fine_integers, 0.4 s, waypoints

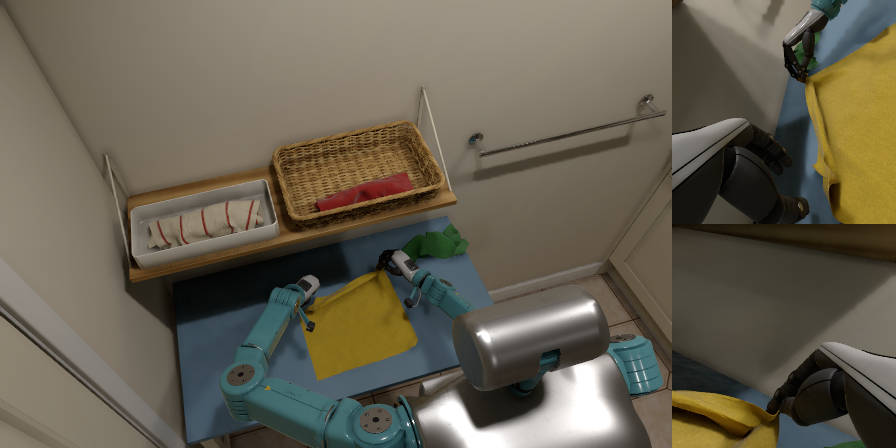R 648 21 50, 51 51 -69, 78 5 62, 0, tips 9 51 121, 20 40 122, 3 57 129. L 581 275 89, 23 10 -97, -68 73 -8, 39, tips 15 -19 124, 21 -74 125, 4 -74 125. Base. Camera -164 346 1386, 60 -14 -79, -27 -96 -3
64783,2111,4960,17363,22020,11959,0,923,5142,12068,2014,4044,12168,290,5709,12860,58059,27474,8919,-10802,26832,118,3946,1486,-1933,12438,2131,-7350,12542,420,-7407,12525,0,0,0

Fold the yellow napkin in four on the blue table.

64812,2079,4945,17369,22014,11966,0,1978,7933,10392,1820,2433,11126,506,3637,11717,58252,26546,8366,-14854,25449,80,3320,1523,-2412,12439,2130,-6964,12542,371,-7179,12522,-6,-1,0
